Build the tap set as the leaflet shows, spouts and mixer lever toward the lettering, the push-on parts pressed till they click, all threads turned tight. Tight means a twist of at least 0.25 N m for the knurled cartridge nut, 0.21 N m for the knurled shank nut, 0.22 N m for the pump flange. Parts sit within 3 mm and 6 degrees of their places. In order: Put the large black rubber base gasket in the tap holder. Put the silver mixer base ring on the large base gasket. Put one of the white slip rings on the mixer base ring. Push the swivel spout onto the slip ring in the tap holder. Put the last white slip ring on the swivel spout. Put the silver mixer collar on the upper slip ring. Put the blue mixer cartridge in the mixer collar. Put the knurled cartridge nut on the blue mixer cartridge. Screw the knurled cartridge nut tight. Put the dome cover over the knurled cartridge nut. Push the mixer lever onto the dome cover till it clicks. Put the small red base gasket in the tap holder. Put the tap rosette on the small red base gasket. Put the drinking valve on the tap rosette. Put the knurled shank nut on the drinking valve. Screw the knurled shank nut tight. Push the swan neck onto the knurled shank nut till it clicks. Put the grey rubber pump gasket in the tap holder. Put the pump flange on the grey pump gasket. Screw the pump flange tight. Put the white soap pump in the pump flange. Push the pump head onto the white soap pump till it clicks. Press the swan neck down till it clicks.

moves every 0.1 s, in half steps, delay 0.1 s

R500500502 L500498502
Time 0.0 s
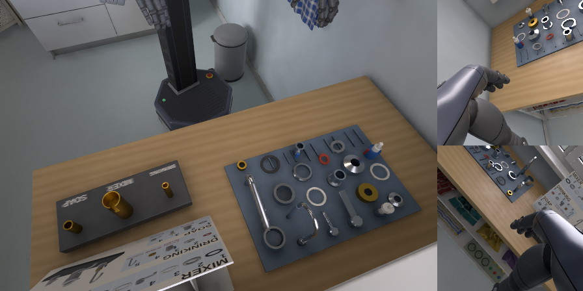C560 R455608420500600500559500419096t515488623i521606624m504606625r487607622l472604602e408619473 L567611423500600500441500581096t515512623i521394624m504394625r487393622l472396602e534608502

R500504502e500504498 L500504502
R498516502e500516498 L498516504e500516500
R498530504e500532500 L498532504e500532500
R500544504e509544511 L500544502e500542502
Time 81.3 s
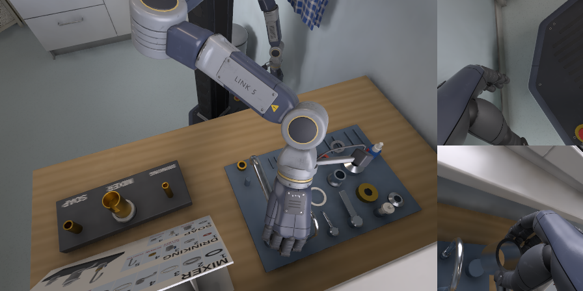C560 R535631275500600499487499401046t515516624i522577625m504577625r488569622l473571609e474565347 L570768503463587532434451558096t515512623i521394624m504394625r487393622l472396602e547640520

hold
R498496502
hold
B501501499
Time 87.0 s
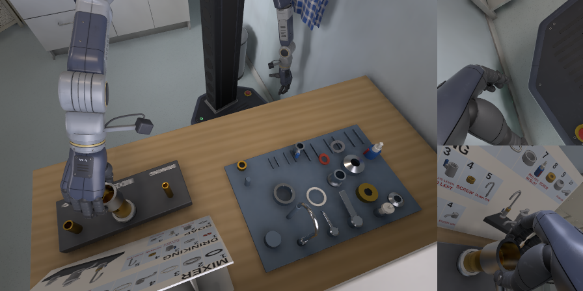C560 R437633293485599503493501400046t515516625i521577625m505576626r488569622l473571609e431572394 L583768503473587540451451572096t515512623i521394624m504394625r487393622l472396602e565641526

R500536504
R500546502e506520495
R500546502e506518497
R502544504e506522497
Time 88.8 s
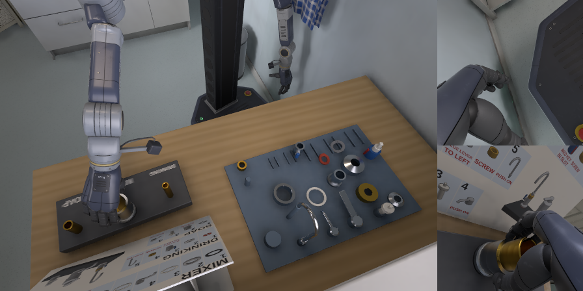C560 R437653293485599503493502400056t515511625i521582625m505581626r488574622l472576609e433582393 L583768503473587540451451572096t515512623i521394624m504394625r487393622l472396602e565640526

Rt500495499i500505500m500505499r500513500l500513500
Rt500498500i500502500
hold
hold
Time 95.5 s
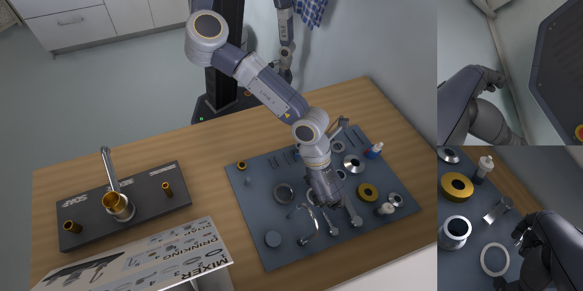C560 R569669304500600500555500416042t515507619i515586619m506543574r490540566l479539559e493593369 L583768503473587540451451572096t515512623i521394624m504394625r487393622l472396602e565640526

R500534502498498500500
R500518502
R498508504500500500500
hold
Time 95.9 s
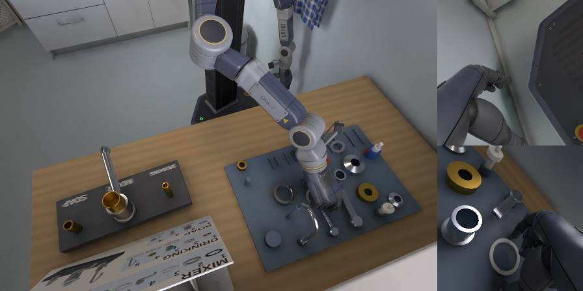C560 R569673304500600500556500417042t514507618i515586619m506543574r490540566l479539559e495596370 L583768503473587540451451572096t515512623i521394624m504394625r487393622l472396602e565640526

Rt501500500
Rt501502497i500496494
R498510502t502511488i501488488
R500512502t501509496i500497500r500501499
R500508502t500507498i500496500m500500498r500501498l500501498
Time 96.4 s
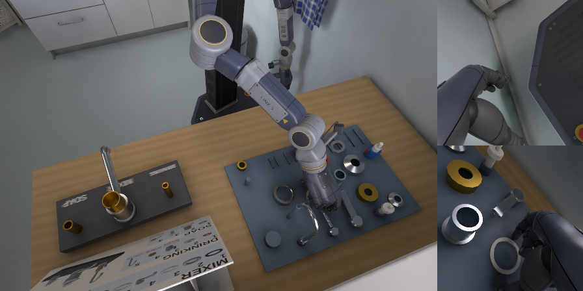C560 R569675304500600500555501417031t516514611i516577611m506543574r490540566l479539559e496596370 L583769503473587540451451572096t515512623i521394624m504394625r487393622l472396602e565641526

R498504502t500503500i500498500m500500497r500500497
Rm500500497r500500497l500500497
R498508502m500500497r500500497l500500498
Rt500502500i500498499m500500497l500500498
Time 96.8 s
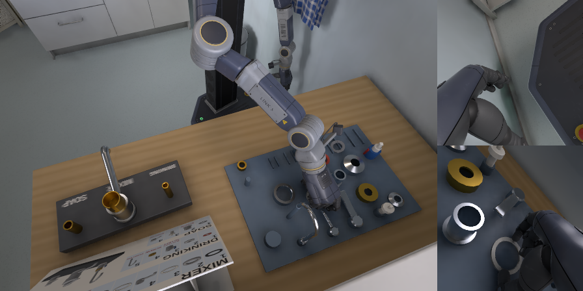C560 R569675304500600500556500417030t515515611i515578612m506543571r490540563l479540557e496597370 L583768503473587540451451572096t515512623i521394624m504394625r487393622l472396602e565640526

Ri500499500r500501498
hold
hold
R498474502
R498444502e479464488
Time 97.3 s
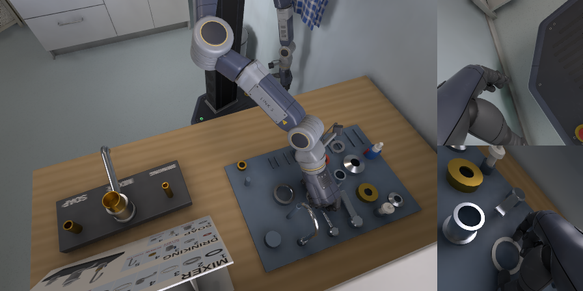C560 R569673304500600500555500417030t515516611i515578612m506543569r490541561l478540555e495596370 L583769503473587540451451572096t515512623i521394624m504394625r487393622l472396602e565641526

R498420500t500502499i500497498m500501499e476452484
R498410502t500503499i501496498r500500499l501501499e477454488
R498406504t500504499m500501498r500501498e479452490
R496408502t500505499i500495499m500500498l500501498e481452492
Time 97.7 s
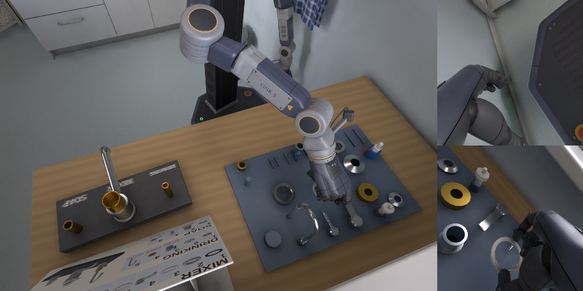C560 R569654304500600500555500417030t515516611i516578611m506544568r490541560l479540554e489585367 L583768503473587540451451572096t515512623i521394624m504394625r487393622l472396602e565640526

R482410500500504500500t500506499m500500497r499501498e471454495
R462414498500512500500t501507498i501494498r499501498l500501498e460456498
R423440495500520500500m500501498r500501498e438460502
R391466492502528500500t500507498i501493498e421472510
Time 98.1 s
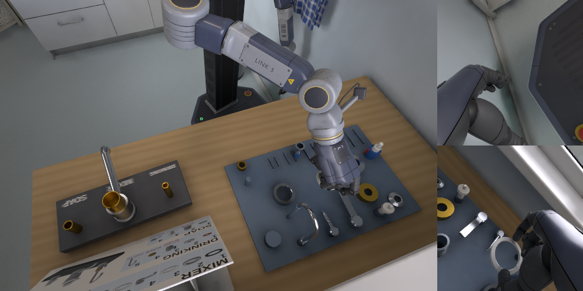C560 R560637303500600499548499412030t516516610i515578611m506544564r490543557l478542552e479575366 L583769503473587540451451572096t515512623i521394624m504394625r487393622l472396602e565640526

R374482490502534500500m500501498r500500499l500500499e417482516
R372488490500534500500e420484522
R373494492500534500500r500500499e424486525
R374492490500536500500e430488529
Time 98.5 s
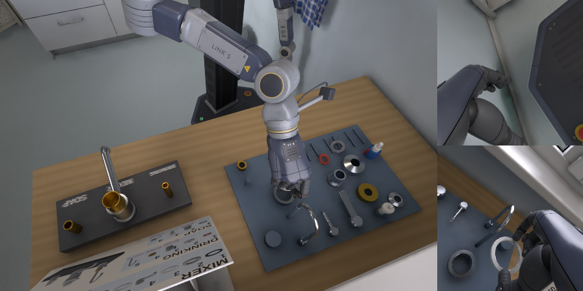C560 R532634301501600499523499403031t515516610i515578611m506545563r490543556l478542551e460571371 L583768503473587540451451572096t515512623i521394624m504394625r487393622l472396602e565641526

R374490490502536502500e439490530
R373490492502534502500e443490532
R373490492500534500500e443490536
R372490490500534500500e453490533
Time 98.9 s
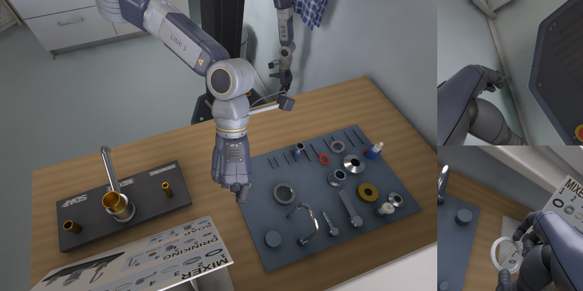C560 R503633299501600500496500400031t515516610i515578611m506545563r490543556l478542551e447569379 L583768503473587540451451572096t515512623i521394624m504394625r487393622l472396602e565640526

R374490490500534502500e459490532
R374490490500534502500e465492529
R374490490500534500500e467496529
R375490492500536500500e471498529
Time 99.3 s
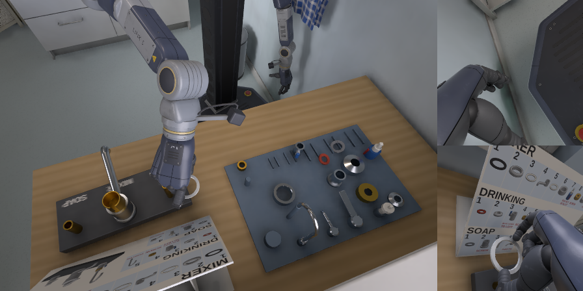C560 R475631296500600500470500405031t515516610i515578611m506545563r490543556l478542551e438567386 L583768503473587540451451572096t515512623i521394624m504394625r487393622l472396602e565641526

R373490492500536500500e476498524
R375490492500534502500e484498518
R379498491500532502500e491502509
R391512492500530500500
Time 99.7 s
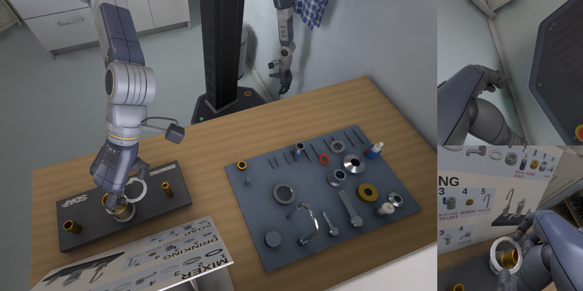C560 R446630294500600500446501416031t515516610i515578611m506545563r490543556l478542551e434567390 L583768503473587540451451572096t515512623i521394624m504394625r487393622l472396602e565641526

R427530495498520500500
R468542499498510502500
R492528501
hold
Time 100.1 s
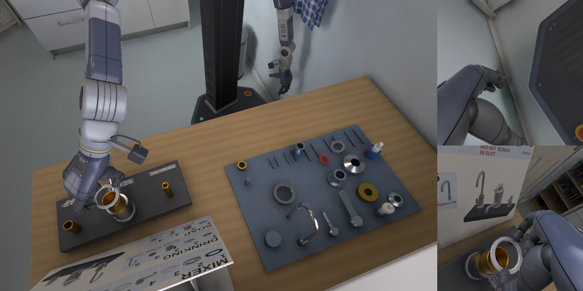C560 R436637293500600500438500422031t515516610i515578611m506545563r490543556l478542551e434572390 L583768503473587541451451572096t515512623i521394624m504394625r487393622l472396602e565641526

hold
R500498504
hold
hold
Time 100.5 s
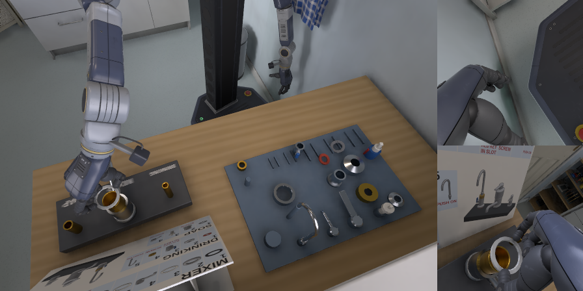C560 R436637293500600500438500422031t515516610i515578611m506545563r490543556l478542551e434572390 L583768503473587540451451572096t515512623i521394624m504394625r487393622l472396602e565640526

R502498504
hold
hold
hold
R500510504
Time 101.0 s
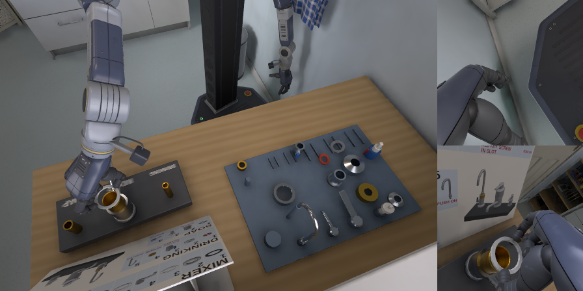C560 R436637293500600500438500422031t515516610i515578611m506545563r490543556l478542551e434572390 L583768503473587540451451572096t515512623i521394624m504394625r487393622l472396602e565640526

R500522504
R500522504
R500514502
R500510502
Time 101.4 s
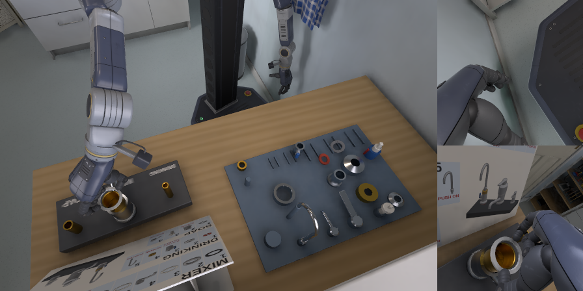C560 R436642293500600500438500422031t515516610i515578611m506545563r490543556l478542551e434575390 L583768503473587540451451572096t515512623i521394624m504394625r487393622l472396602e565640526

R500508504
R500504504
R500500502
hold
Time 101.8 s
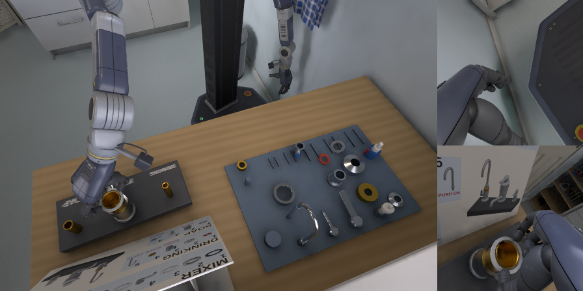C560 R436643293500600500438500422031t515516610i515578611m506545563r490543556l478542551e434576390 L583768503473587540451451572096t515512623i521394624m504394625r487393622l472396602e565640526

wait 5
R500496502
Re502492498
hold
hold
